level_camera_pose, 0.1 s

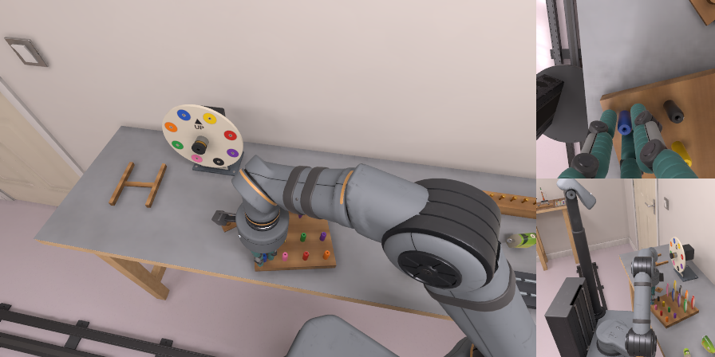R -10 624 239, 0 100 0, -52 0 86, 19. Base. Camera 668, 0 79 61, 100 0 0
R497656310500600500448500586019 B500500500

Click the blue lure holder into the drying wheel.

R497656309500600500448500586000
